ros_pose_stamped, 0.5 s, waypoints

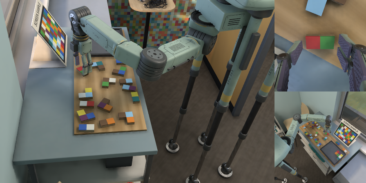R 723 -138 46, 0 0 -100, -36 93 0, 66. Base. Camera 943 936 879, -32 -68 -66, -93 35 9
pose: {position: {x: 0.7233, y: -0.1381, z: 0.0464}, orientation: {x: -0.185, y: 0.983, z: 0.001, w: 0.002}}
gripper: {position: 0.0663}
base: {forward: 0.0000, left: 0.0000, turn_left: 0.000}

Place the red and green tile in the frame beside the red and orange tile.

pose: {position: {x: 0.7233, y: -0.1380, z: 0.0371}, orientation: {x: -0.186, y: 0.983, z: 0.000, w: 0.003}}
gripper: {position: 0.0483}
